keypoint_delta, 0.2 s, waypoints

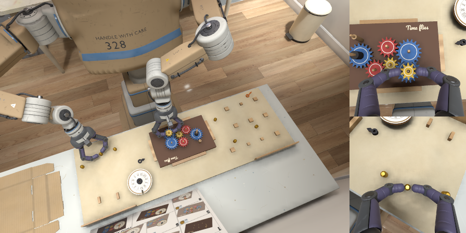R -322 805 226, 36 86 -35, -69 -1 -73, 13, tips 0 -14 130, 0 15 130. L -36 788 307, 10 92 -37, -94 -3 -33, 27, tips 0 23 130, 0 -21 131. Base. Camera 1651, -2 90 44, 100 2 0

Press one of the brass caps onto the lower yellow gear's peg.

R499502500496501495505501503t500502500i500495500 L500507501514501504486500494t500491496i500513494 B500500500
